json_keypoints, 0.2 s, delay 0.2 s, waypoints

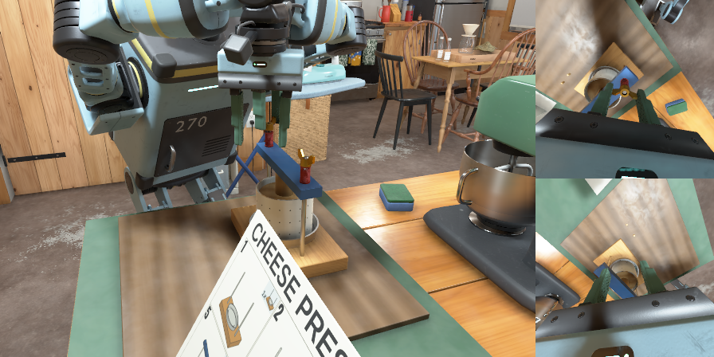R 616 -209 282, -2 -1 -100, -70 -72 2, 52. L 458 -66 243, -1 1 -100, -21 98 1, 41. Base. Camera 1060 -555 476, -71 57 -42, 63 78 0
{"right": {"points": [618.3, -207.9, 401.9, 640.8, -182.9, 281.1, 590.4, -234.7, 282.7]}, "left": {"points": [459.0, -66.6, 362.6, 451.4, -36.2, 242.9, 464.2, -95.4, 242.3]}, "base": [0.0, 0.0, 0.000]}

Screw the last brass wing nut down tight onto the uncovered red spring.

{"right": {"points": [617.7, -207.8, 402.0, 641.0, -182.6, 281.5, 590.9, -234.7, 282.6]}, "left": {"points": [459.5, -66.7, 361.4, 474.5, -46.7, 241.4, 442.9, -86.1, 241.5]}, "base": [-0.4, 0.0, -0.001]}
